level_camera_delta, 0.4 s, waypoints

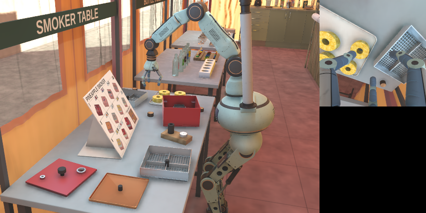R -41 654 2066, -1 100 1, -96 -1 28, 87, tips 0 -52 147, 45 26 147, -44 26 146. Base. Camera 785, 1 37 93, 100 -2 0

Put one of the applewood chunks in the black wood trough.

R427532629501518502501t500500500i500500500m500500500 B500500500
